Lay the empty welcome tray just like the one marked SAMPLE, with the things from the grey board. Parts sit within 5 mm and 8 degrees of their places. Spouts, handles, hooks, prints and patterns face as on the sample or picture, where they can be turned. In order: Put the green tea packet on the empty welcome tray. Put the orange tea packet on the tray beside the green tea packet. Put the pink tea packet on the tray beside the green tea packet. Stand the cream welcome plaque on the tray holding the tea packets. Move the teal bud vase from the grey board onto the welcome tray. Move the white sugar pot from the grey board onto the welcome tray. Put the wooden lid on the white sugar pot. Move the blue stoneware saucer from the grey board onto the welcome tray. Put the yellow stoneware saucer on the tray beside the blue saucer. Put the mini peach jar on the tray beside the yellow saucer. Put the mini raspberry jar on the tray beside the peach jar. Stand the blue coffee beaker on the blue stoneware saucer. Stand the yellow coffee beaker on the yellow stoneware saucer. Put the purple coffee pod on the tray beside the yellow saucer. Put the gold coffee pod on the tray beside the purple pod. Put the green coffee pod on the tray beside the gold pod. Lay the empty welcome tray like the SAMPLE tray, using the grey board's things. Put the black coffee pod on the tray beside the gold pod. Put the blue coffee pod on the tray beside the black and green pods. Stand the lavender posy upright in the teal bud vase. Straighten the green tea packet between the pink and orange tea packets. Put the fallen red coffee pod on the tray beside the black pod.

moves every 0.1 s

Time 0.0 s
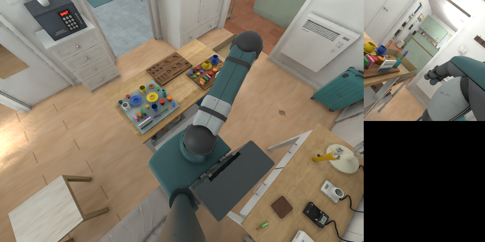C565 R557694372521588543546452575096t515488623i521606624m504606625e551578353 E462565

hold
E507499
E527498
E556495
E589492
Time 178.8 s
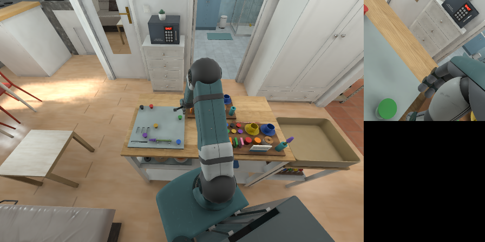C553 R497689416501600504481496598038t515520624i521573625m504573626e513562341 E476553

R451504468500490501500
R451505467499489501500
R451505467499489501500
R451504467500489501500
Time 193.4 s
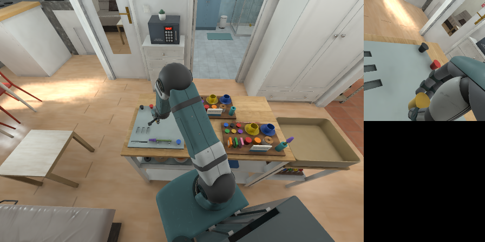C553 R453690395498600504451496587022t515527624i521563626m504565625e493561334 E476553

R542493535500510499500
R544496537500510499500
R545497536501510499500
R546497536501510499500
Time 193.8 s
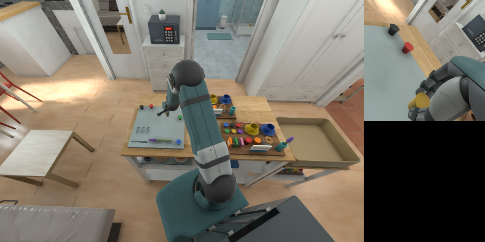C553 R470687409499600504464496593022t515527624i521563626m504565625e502562338 E476553

R546497537501509499500
R545497537501509499500
R545497537501509499500
R545497536500508499500
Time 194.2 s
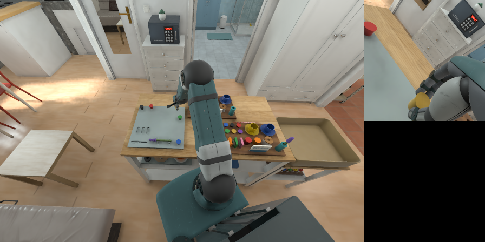C553 R490686426501600505478496597022t515527624i521563626m504565625e510565343 E476553

R546496536500508499500
R545496536501508499500
R545496536501508499500
R545498536501507499500
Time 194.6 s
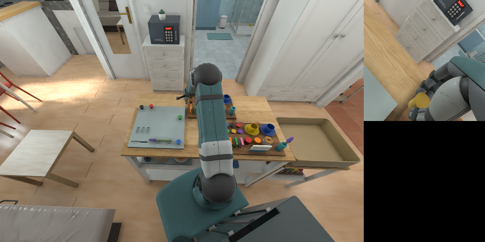C553 R508684440502600504488496599022t515527624i521563626m504565625e518571348 E476553

R544502535500507499500
R542508533501506499500
R534521526501505499500i499496498
R524533518
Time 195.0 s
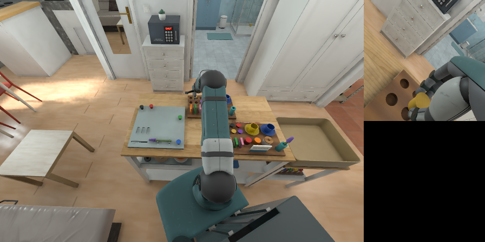C553 R524688453504600504497496600022t515527624i521563626m504565625e525581354 E476553

R512533509
R505524504501501500500
R501512500
hold
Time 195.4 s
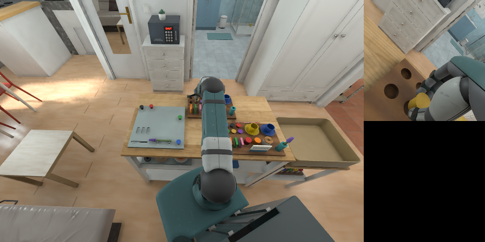C553 R527698456504600504499496600022t515527624i521563625m504565625e527590357 E476553

hold
hold
R499500500500499499500
R499501500499497498500
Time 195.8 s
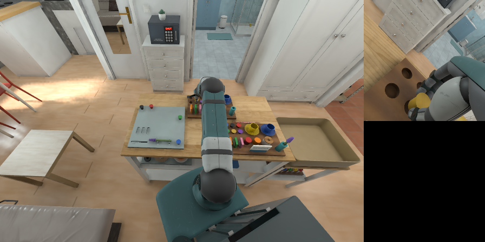C553 R527699456505600505497495600022t515527624i521563625m504565625e527590357 E476553

R499502500499497498500
R500502500499497498500
R500505499
R500508499i500497500
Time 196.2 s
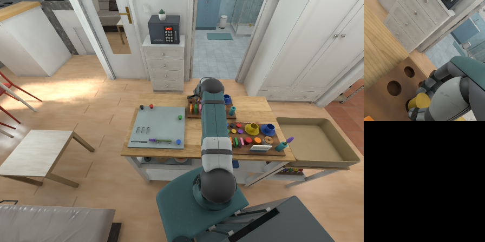C553 R527700456507600504494497600022t515527624i521563625m504565625e527591357 E476553

R500510499
R500509500
hold
R500502500
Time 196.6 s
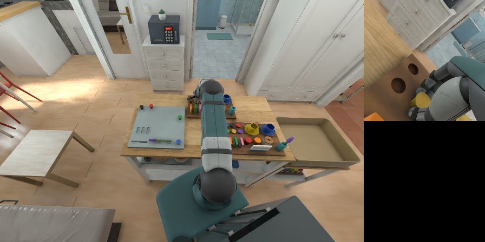C553 R527703456507600504494497600022t516527624i521563626m504565625e527594358 E476553

hold
hold
Rt500502500i500498500
Rt500501500i500501500m500499500
Rt500498500i500502500m500502500
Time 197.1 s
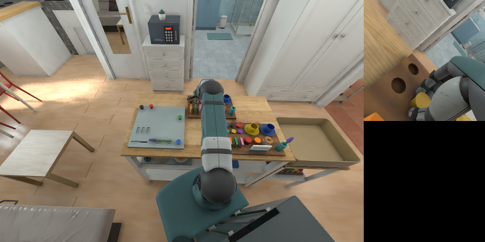C553 R527703456507600504494497600023t515527624i521564626m504566626e527594358 E476553

Rt500496500i500504500m500505500
Rt500493500i500509500m500507500
Rt500493500i500507500m500505500
Rt500494500i500504499m500502500
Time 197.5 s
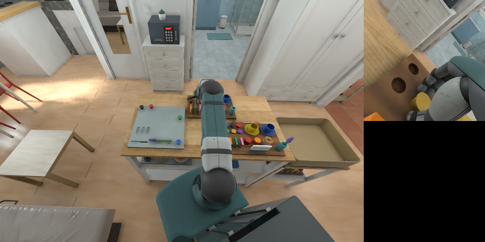C553 R527703456507600504494497600037t515520624i521572626m504572626e527594358 E476553

hold
R500496500
R500489500
R498477498t500503500
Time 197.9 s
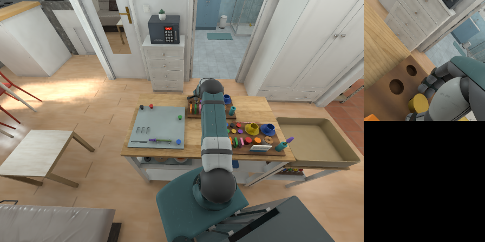C553 R527700456507600504494497600039t515518624i521572625m504572626e527593358 E476553

R496465494t500504500
R489463485500499501500
R480470473500498501500
R473482463500498502500t500499500i500502500m500501500
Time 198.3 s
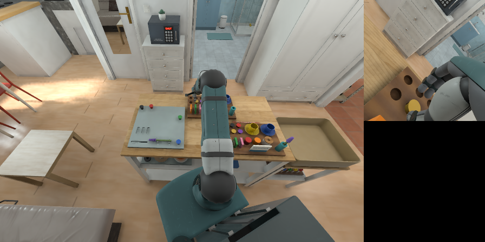C553 R521687448506600505492496600035t515522624i521572625m504572626e525579353 E476553

R469493458500497502500
R467501457499496502500i500501500
R466504456499496502500
R466504456499496502500
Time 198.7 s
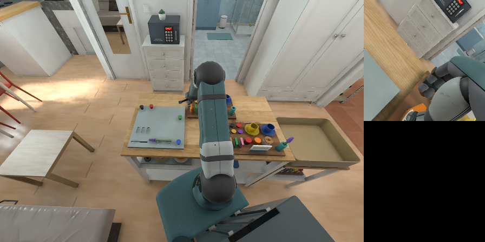C553 R508687430503600505488495599038t515520624i521573625m504573626e519567346 E476553

R466503456499496502500
R468506459499496502500
R471510464499496502500
R478515472499497501500
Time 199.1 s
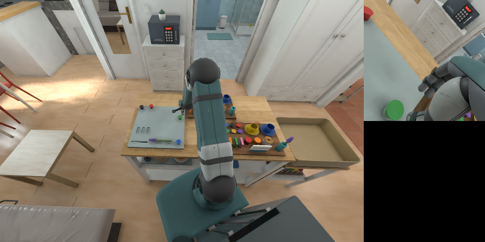C553 R496690414500600504482496598038t515520624i521573625m504573626e513562341 E476553

R487517485499498501500
R495515494
R498508499
hold
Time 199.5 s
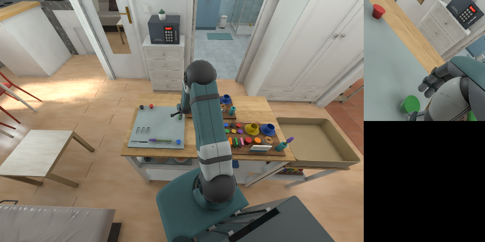C553 R494695412499600504481496598038t515520624i521573625m504573626e511565343 E476553

hold
hold
R500507501
R499513501
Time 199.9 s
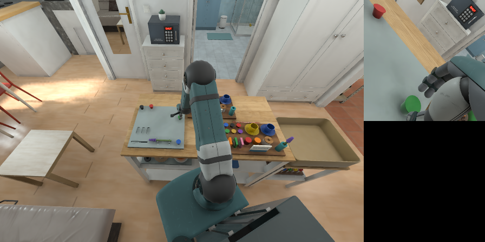C553 R494696412499600504481496598038t515520624i521573625m504573626e511565343 E476553

R499517500
R499515500
R500509500
hold
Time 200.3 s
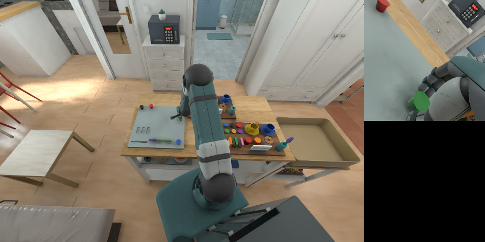C553 R493701412499600504481496598038t515520624i521573625m504573626e510570346 E476553

hold
Rt500505500i500496500m500494500
hold
Rt500505500i500496500m500494500
Rt500504500i500495500m500494500
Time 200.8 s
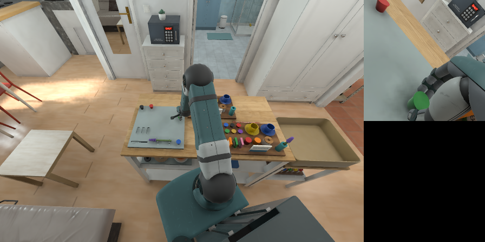C553 R493701412499600504481496598029t515525624i521569625m504567626e510570346 E476553

Rt500504500m500494500
Rt500504500i500495500m500494499
Rt500499500i500498500m500499499
Rt500504499m500498499
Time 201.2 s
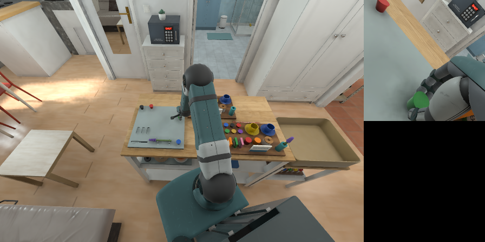C553 R493701412499600504481496598024t515526625i521566626m504563626e510570346 E476553

Rt500505498
Rt500507499i500498500
Rt500505499i500498499m500497499
Ri500497499
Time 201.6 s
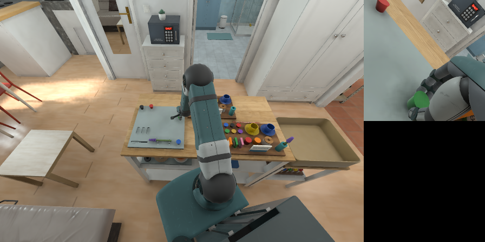C553 R493701412499600504481496598023t516527624i521566626m504564626e510570346 E476553

hold
R500499500
R500492500
R501483502
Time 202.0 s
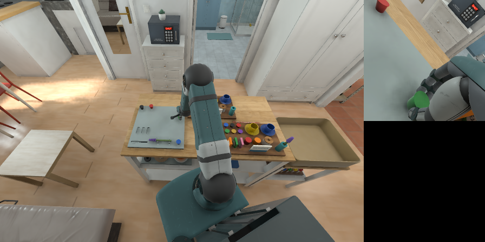C553 R493701412499600504481496598023t516527624i521566625m504563626e510569346 E476553

R505472510501501500500
R511468520500502500500
R518475535500504499500
R524486547500505499500
